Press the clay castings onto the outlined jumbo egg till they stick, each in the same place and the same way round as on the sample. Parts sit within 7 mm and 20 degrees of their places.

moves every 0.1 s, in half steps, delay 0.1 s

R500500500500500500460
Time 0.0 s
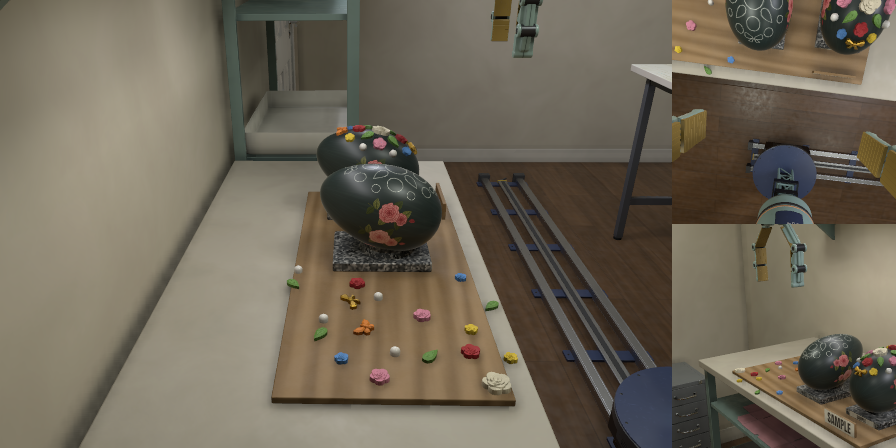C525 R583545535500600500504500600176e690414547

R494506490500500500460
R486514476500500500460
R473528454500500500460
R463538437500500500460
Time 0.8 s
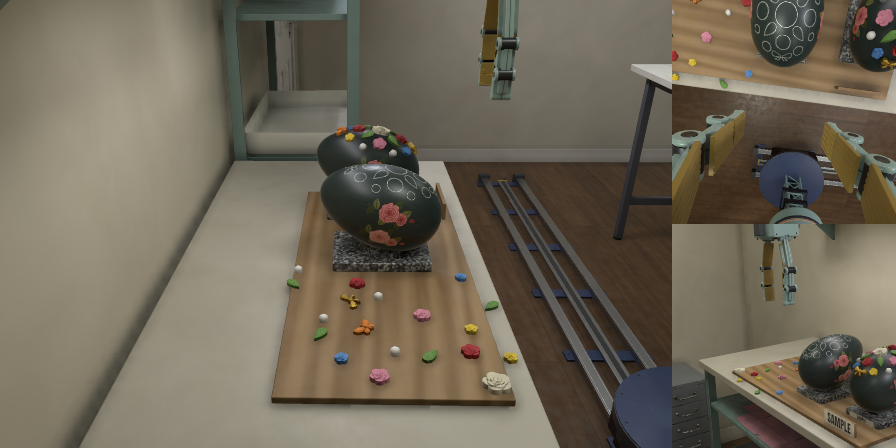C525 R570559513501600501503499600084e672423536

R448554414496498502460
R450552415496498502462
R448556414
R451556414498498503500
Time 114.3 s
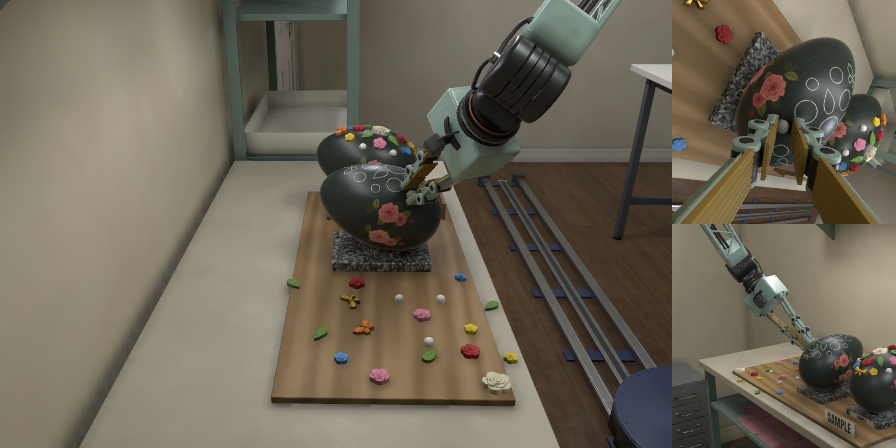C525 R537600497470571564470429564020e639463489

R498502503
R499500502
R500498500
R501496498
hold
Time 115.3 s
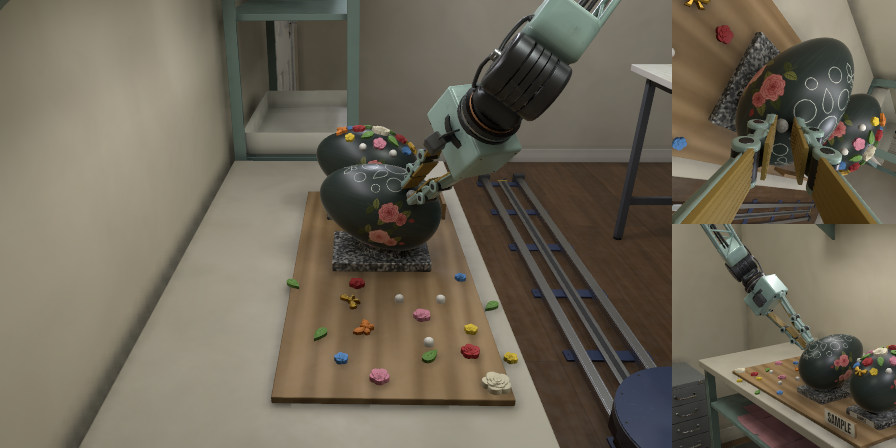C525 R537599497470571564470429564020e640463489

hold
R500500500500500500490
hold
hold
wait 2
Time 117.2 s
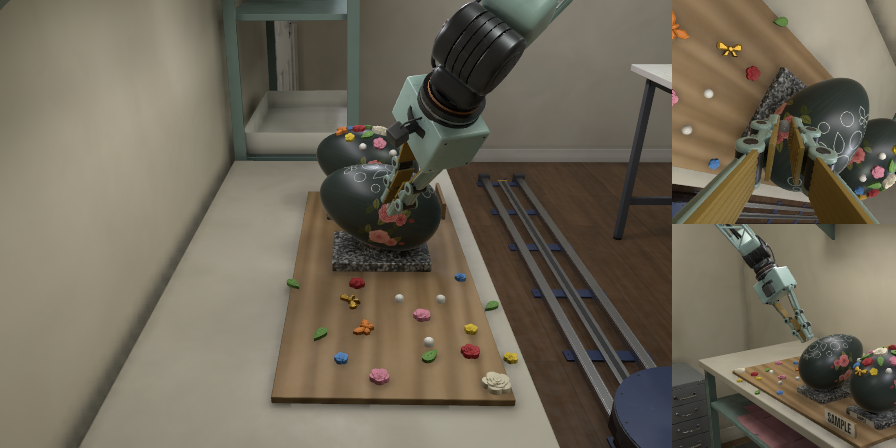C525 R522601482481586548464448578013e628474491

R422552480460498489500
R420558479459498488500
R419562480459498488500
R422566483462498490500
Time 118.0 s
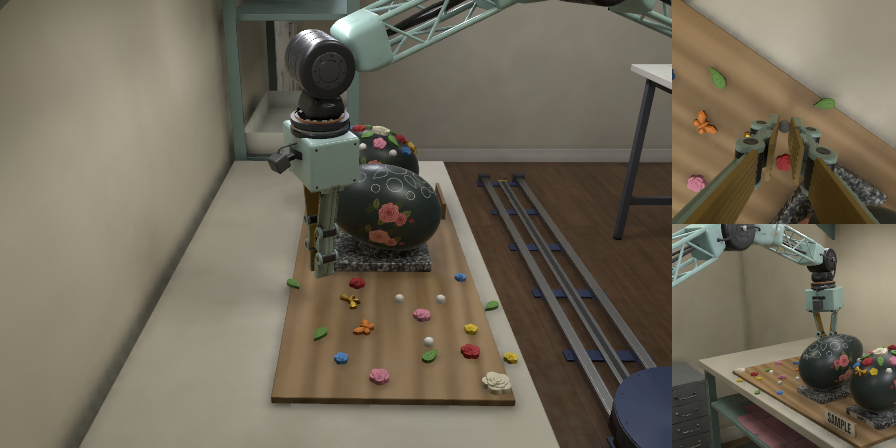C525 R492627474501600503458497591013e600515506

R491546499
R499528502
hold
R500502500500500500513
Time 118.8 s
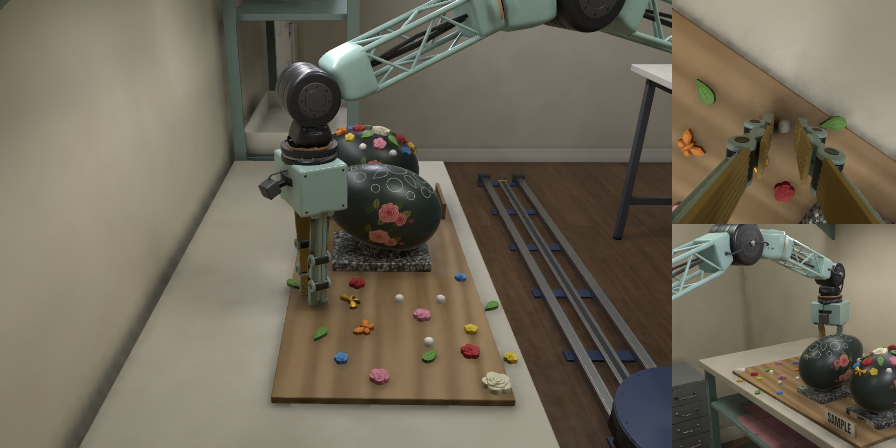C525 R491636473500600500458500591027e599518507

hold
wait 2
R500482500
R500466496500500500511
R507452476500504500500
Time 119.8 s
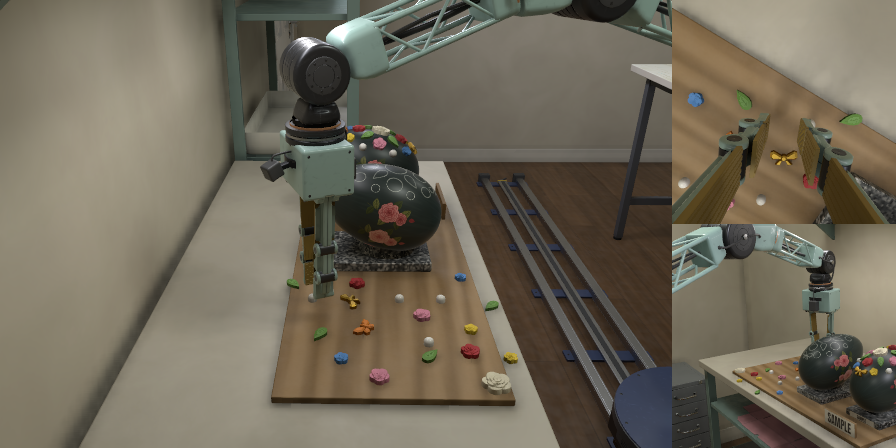C525 R495624458500600499467501595038e603514499

R528492400500522500500
R526498404500520500500
R525506413500518500500
R521518431498512499500
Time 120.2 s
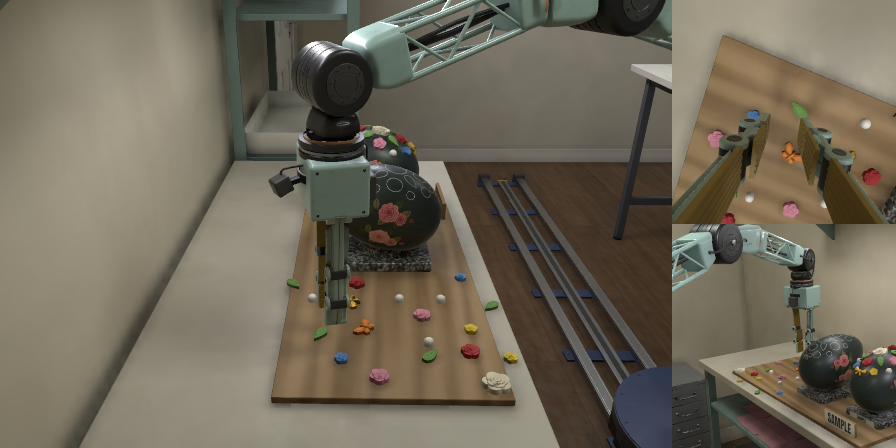C525 R501624438499600501482499598038e606519487

R514526452498508499500
R505532475
R501524491
R500512500
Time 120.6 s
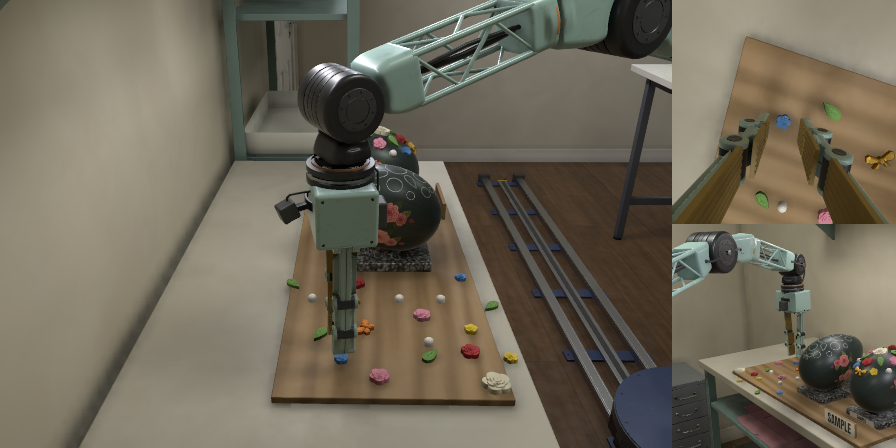C525 R502629431500600501486499599038e607525483

hold
hold
hold
R500512500500500500494
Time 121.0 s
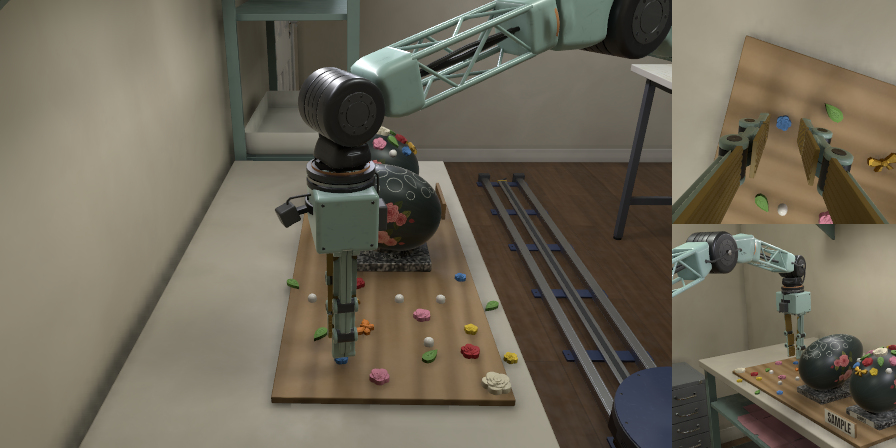C525 R502630431500600500486500599038e607524483

R502524501500498500500
R501528498
R500522500
R500514500
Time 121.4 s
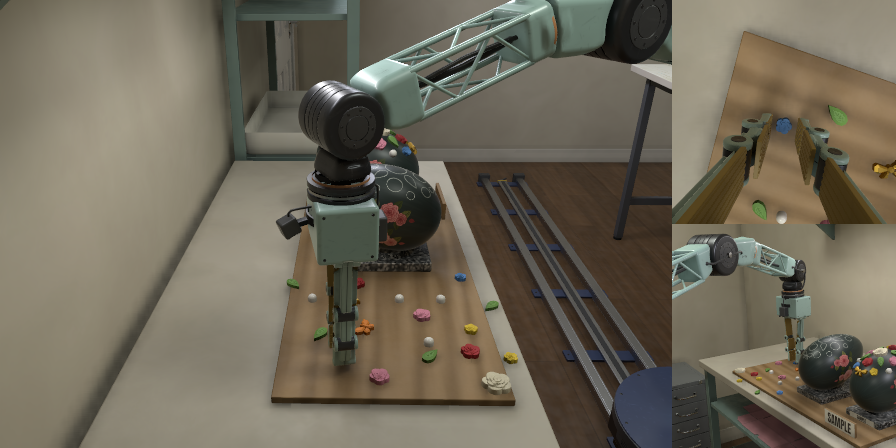C525 R503635431500600500485500599032e606526483

R500510500
hold
hold
R500500500500500500485
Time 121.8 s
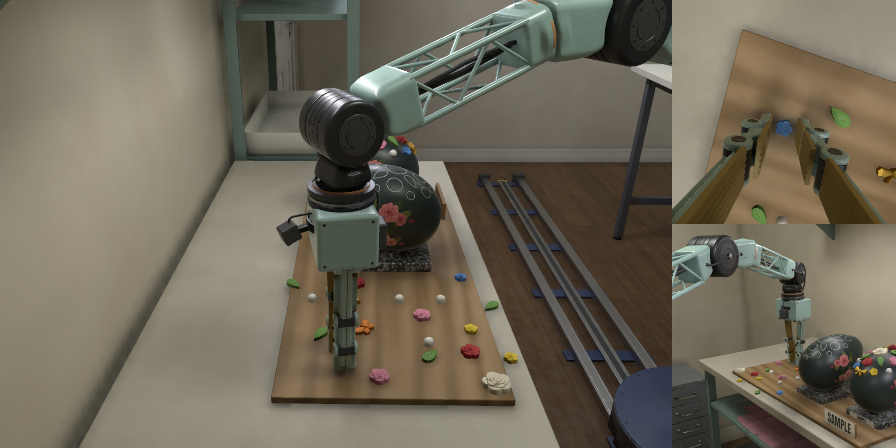C525 R503636431500600500485500599032e606527483

hold
R500500500
hold
R500496500
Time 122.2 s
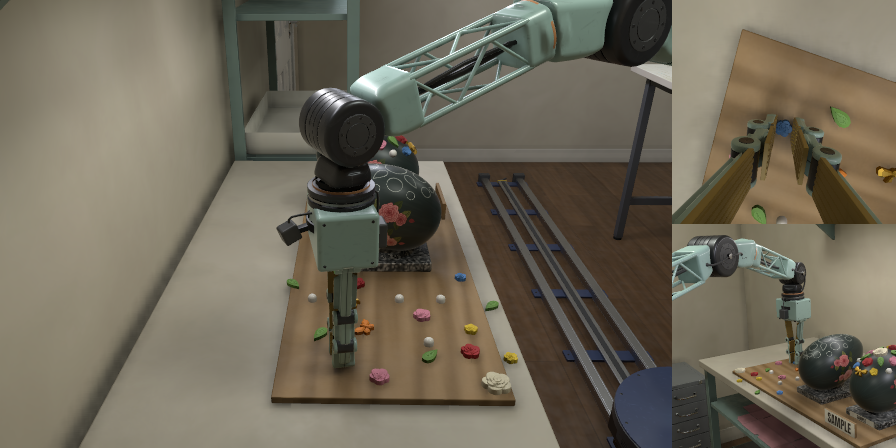C525 R503636431500600500485500599020e606527483

R500482500500500500495
R499462502
R499438509
R501422519
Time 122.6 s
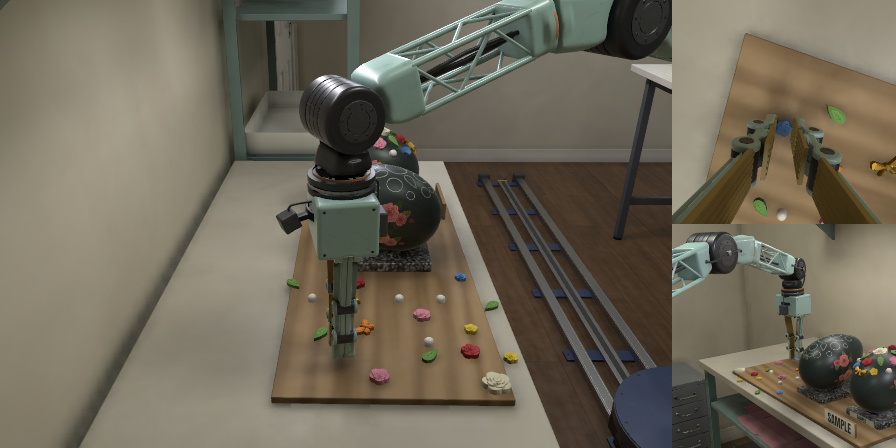C525 R502629432499600500485500599020e607522484

R502412536
R503412555
R504418569
R503426578499500497500
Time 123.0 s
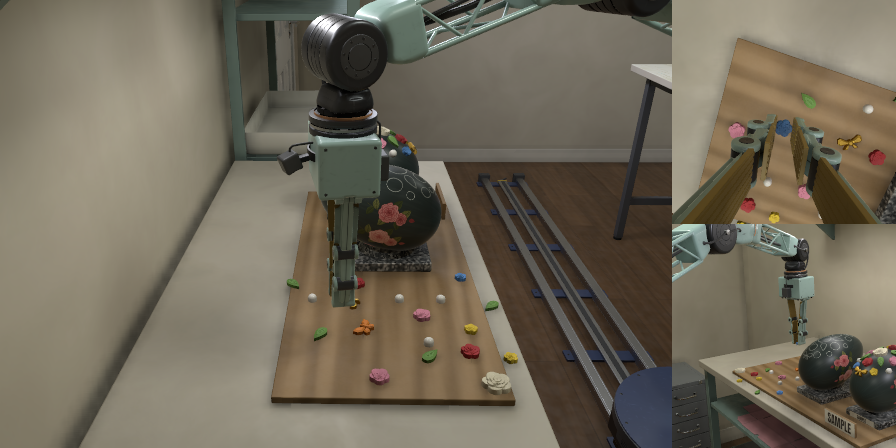C525 R503610443499600499485500599020e610505491

R505434584496500495500
R505438591491500495500
R505442595489500496500
R505448598487500495500
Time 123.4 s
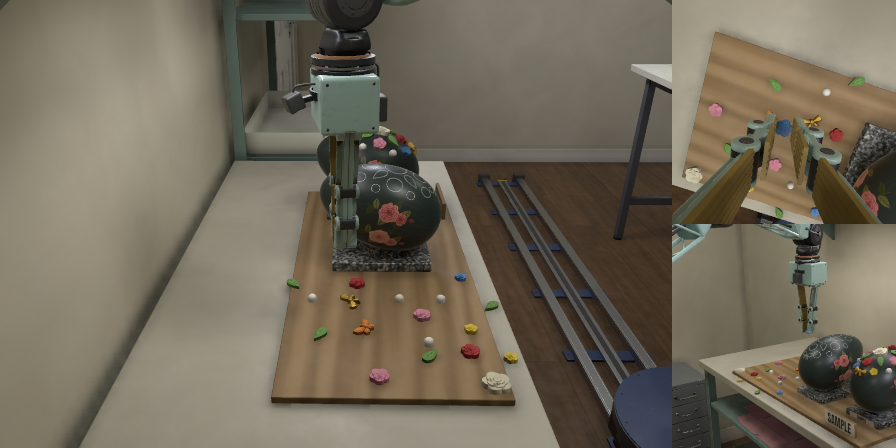C525 R504596462500600493485507599020e613488506

R506454601483500493500
R505456602482500492500
R507462604481500493500
R506468605481498493500
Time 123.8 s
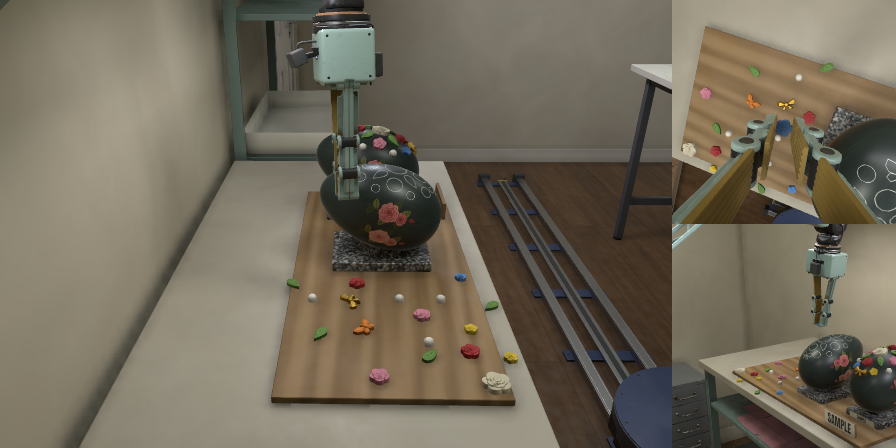C525 R506587483504598480485520597020e615476525

R509472607481498493500
R508474609481500493500
R509482607483500493500
R509486607483498493500
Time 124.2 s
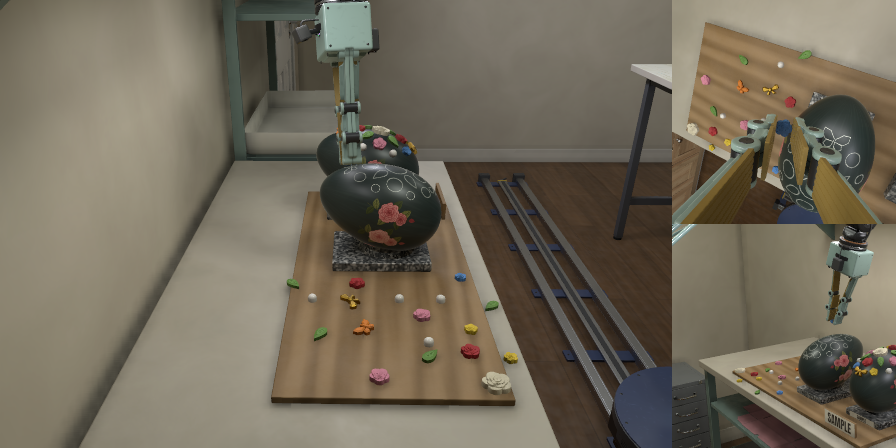C525 R508582507507594466486534593020e616471544

R510496606485498494500
R512506599487500495500
R513522573490500497500
R512532546
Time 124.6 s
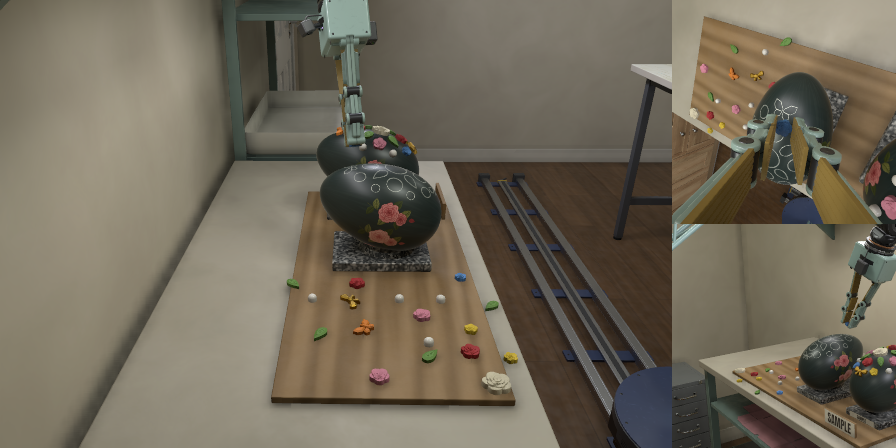C525 R511584528510589456486545588020e615471559

R508532518501498498500
R504524498
R501514494
R502506497500500500500
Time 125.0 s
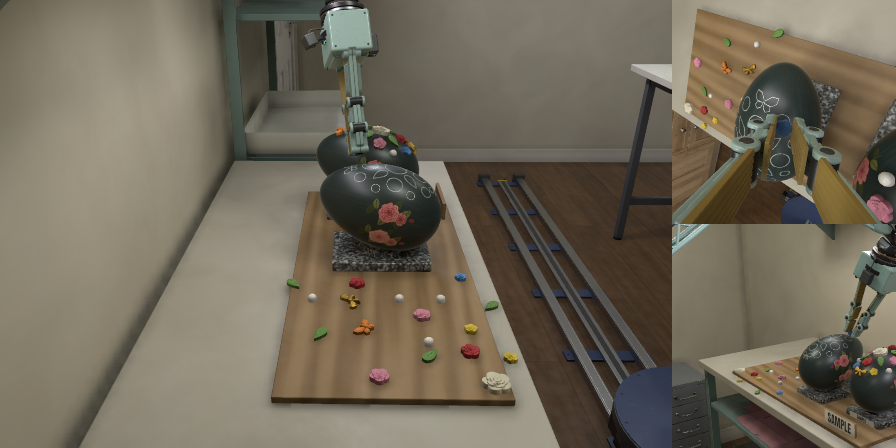C525 R512588529511589456486545588020e614473560

R500500500
hold
hold
hold
R500508496
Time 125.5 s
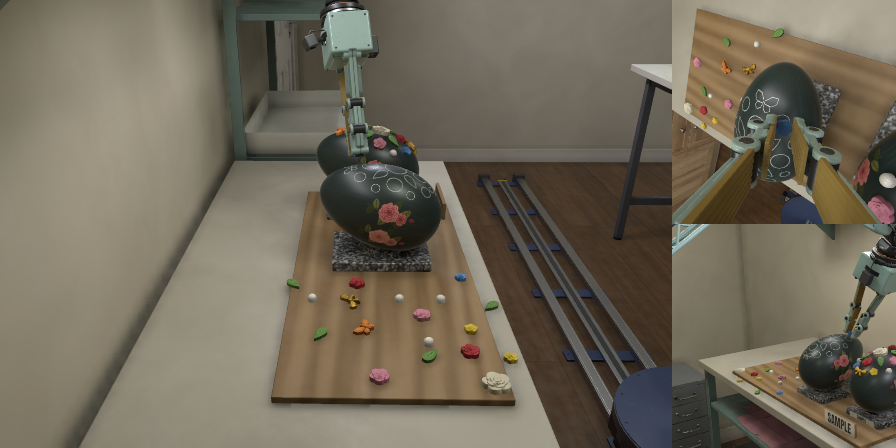C525 R512588529511589456486545588020e614473561

R502514492
R503516490
R504512493
R502508497
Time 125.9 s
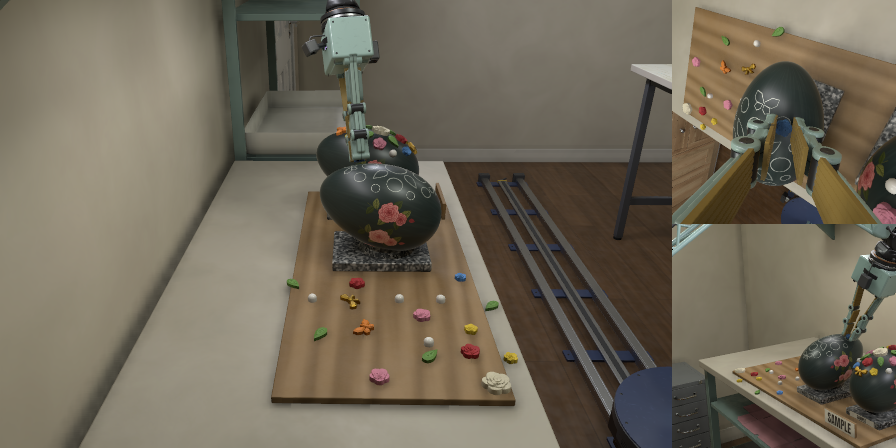C525 R512591527511589456486545588020e613474560

R500506496
R500506496
R500508496
hold
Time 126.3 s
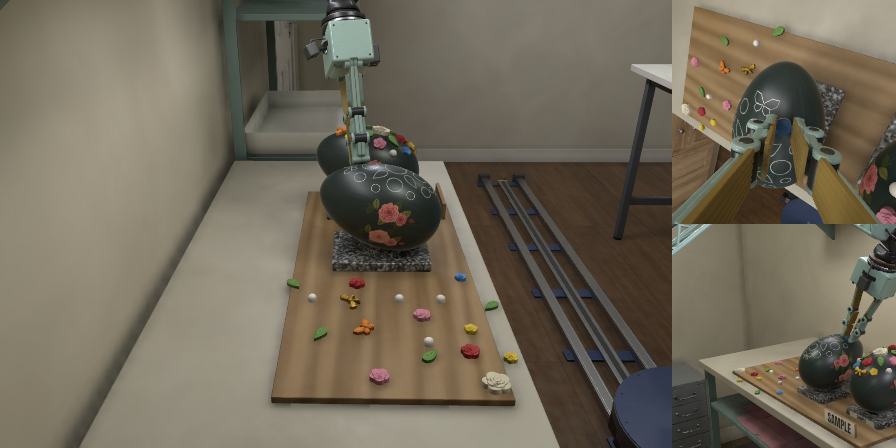C525 R512592527511589456486545588020e613474559

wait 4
R500500500
hold
hold
hold
R500502500500500500510
R501504498500500500505
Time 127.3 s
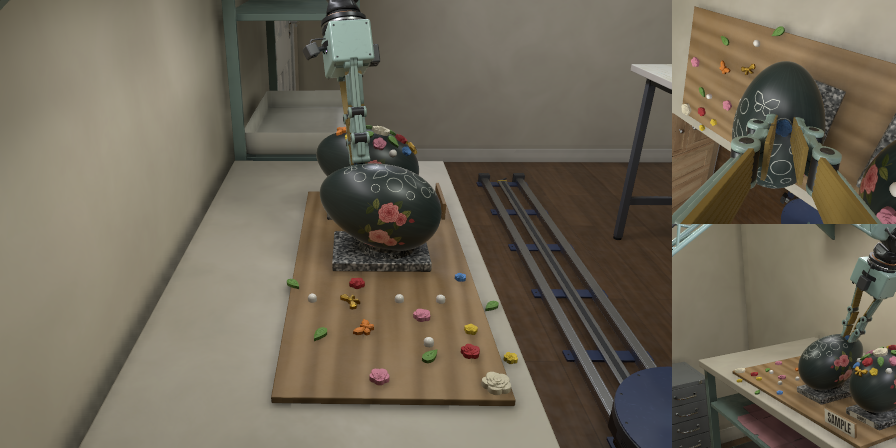C525 R512592527511589456486545588020e613474559

R502506497
R501504498
R500504500
hold
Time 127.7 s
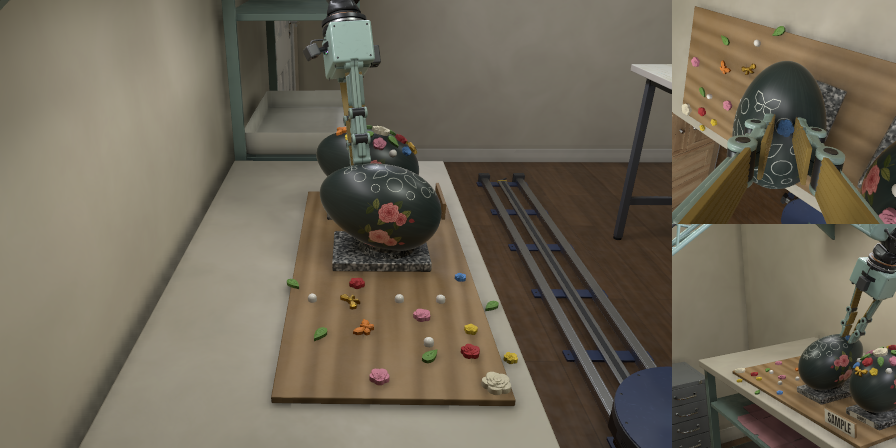C525 R513592526511589456486546588026e613474559

hold
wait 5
R499502502
R499500502
R499498502
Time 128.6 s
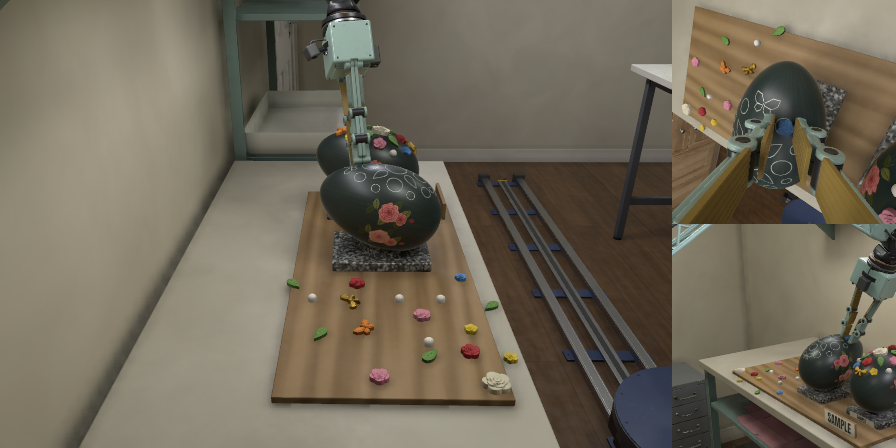C525 R512592526511589456486546588025e613474559

hold
R499498502
R499500502502500501492
R500500500
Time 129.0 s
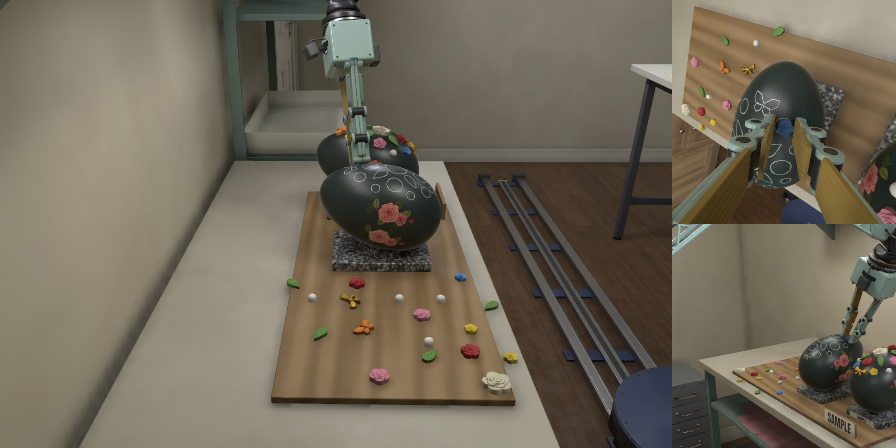C525 R512592527510589456486545588025e613474559

R501500498500500500500
R500500500
R500500500500500500494
R500500500
hold
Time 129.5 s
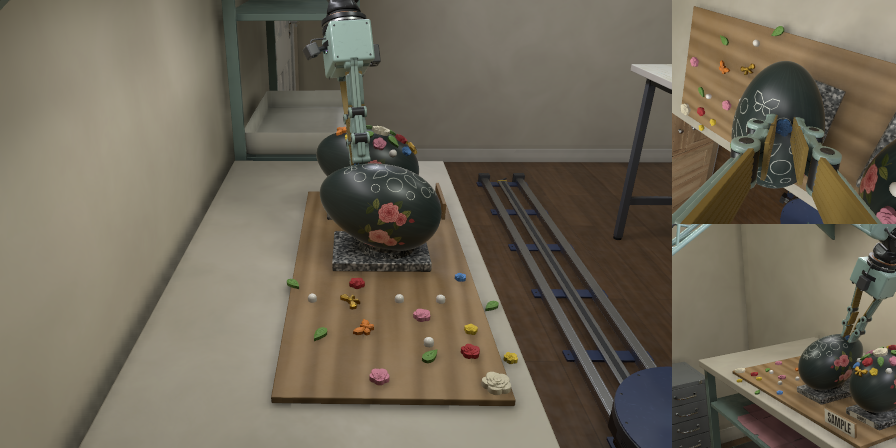C525 R512592527510589456486545588020e614473559

R499496502
R498492503
R499488506
R499486509500500500490
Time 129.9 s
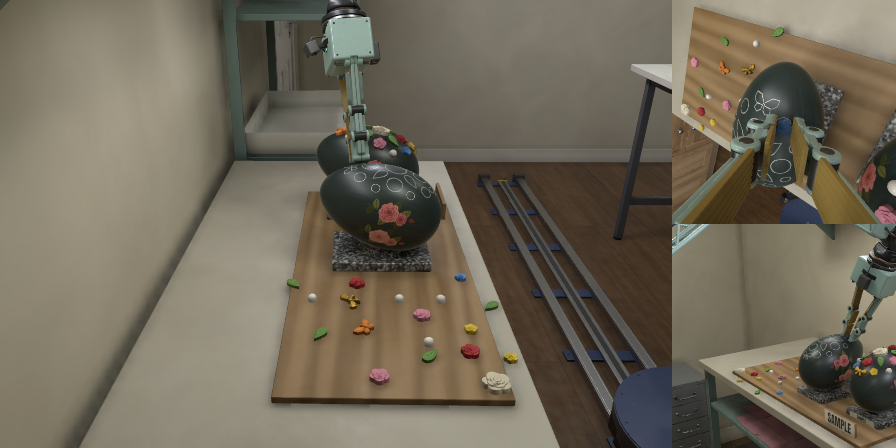C525 R512591527510589456486545588020e614473560

R499486506
R500490504
R499496502
hold
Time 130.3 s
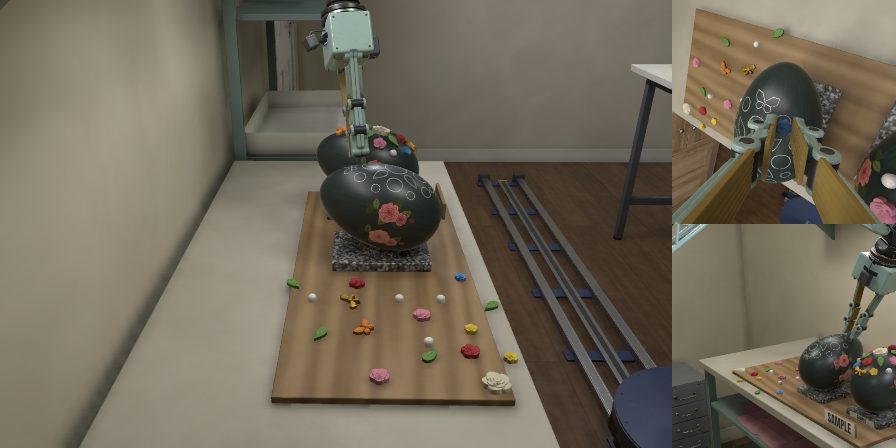C525 R512588528510589456486545588019e614472560

hold
R500500500
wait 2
R502508497498492503500
R504514493499484506500
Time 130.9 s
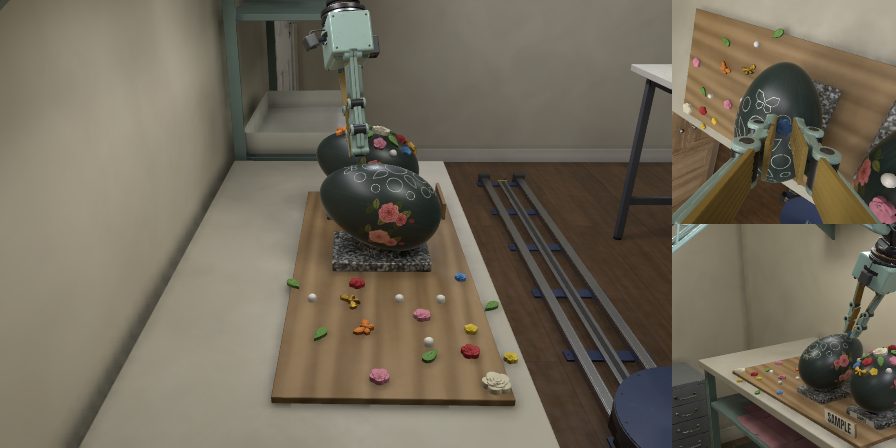C525 R512589528510589456483545588019e614473560

R502516492499488506500
R503512495
R502508497
R502506497
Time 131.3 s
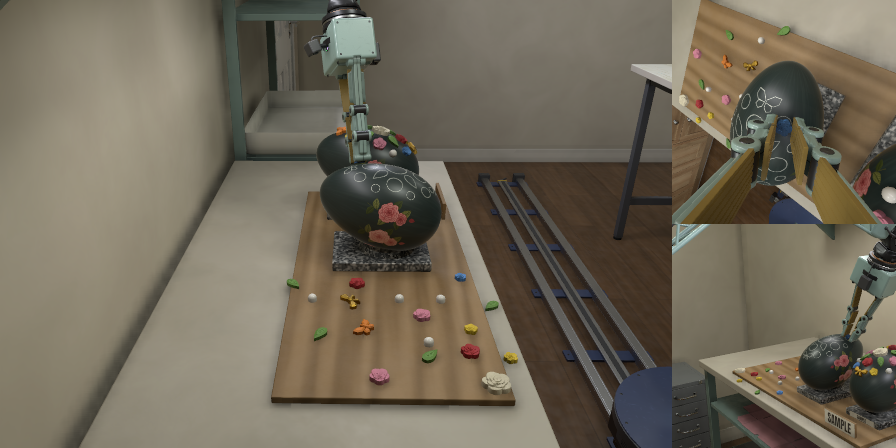C525 R513592527510589456478545586019e614473559

R499504497
R499506497
R500508496
R500512496
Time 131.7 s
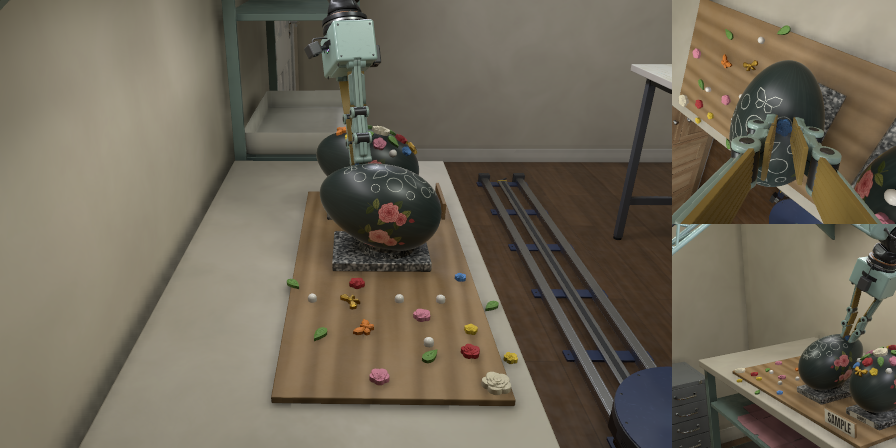C525 R513592527510589456478545586019e614473559

R501514494
R501518494
hold
hold
R501516494
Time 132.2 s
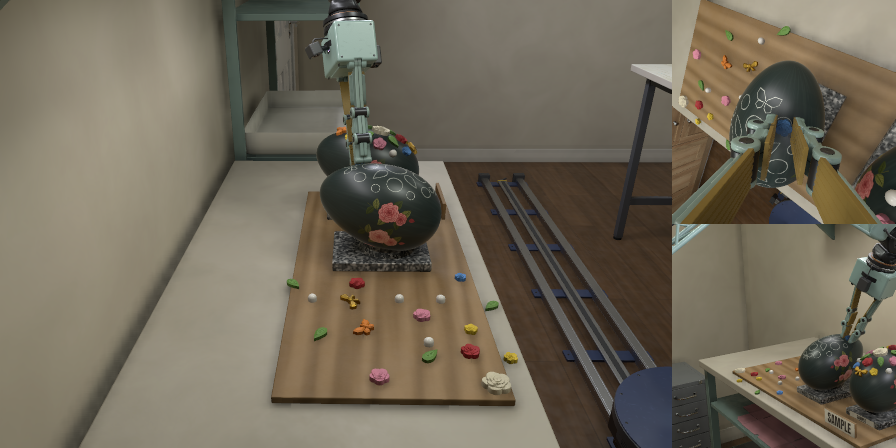C525 R513592526510589456478545586020e614473559

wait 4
R498502499500500500500
hold
hold
hold
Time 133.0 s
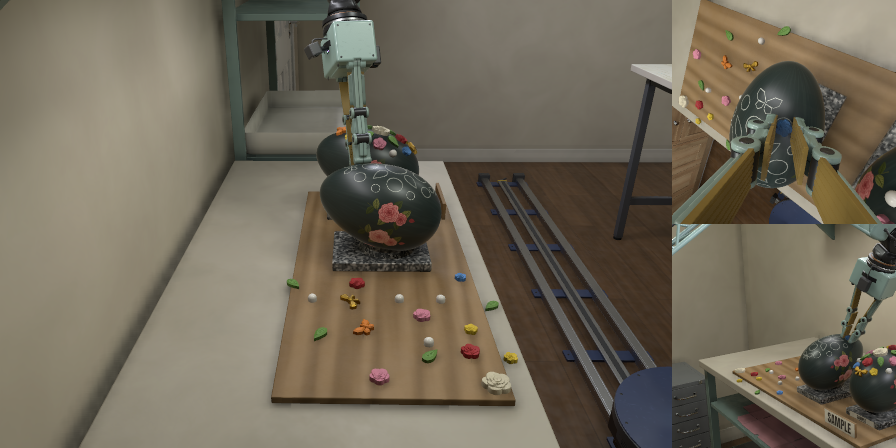C525 R513592526510589456478545586020e614473559

R500500500
hold
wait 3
R501504498500500500510
R502512497501500498506
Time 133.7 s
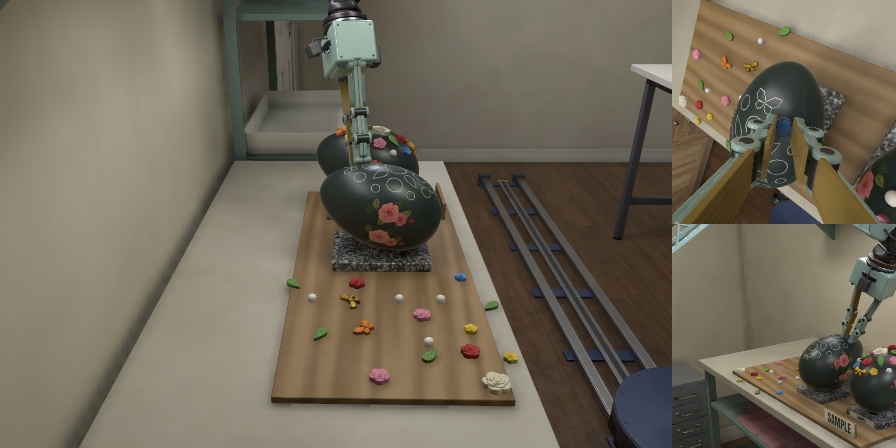C525 R513592526510589456478545586020e614473559

R503514495
R503514495
hold
hold
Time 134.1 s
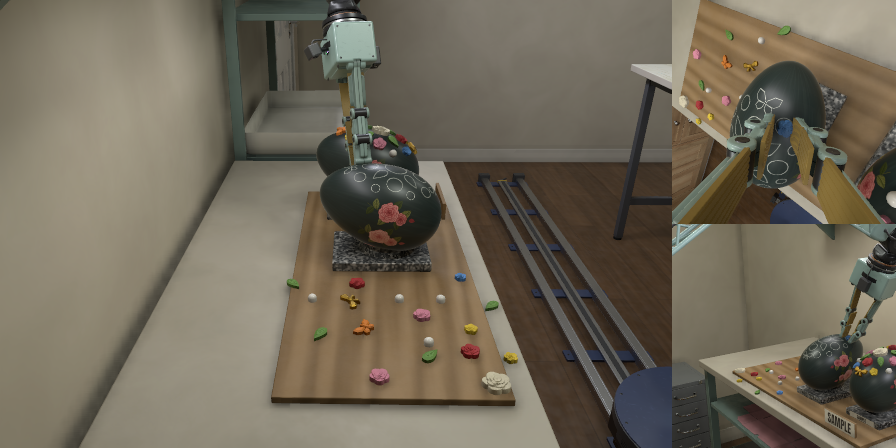C525 R513593526510589456478546586026e613474559

R501512498500500500497
hold
R501510498
R500506500
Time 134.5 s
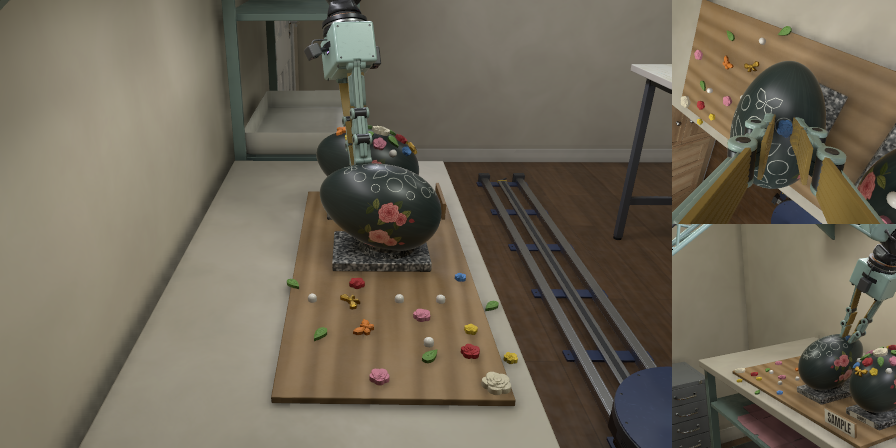C525 R513593526510589455478546586025e613474560

R501502503
R501498503
R501496503
hold
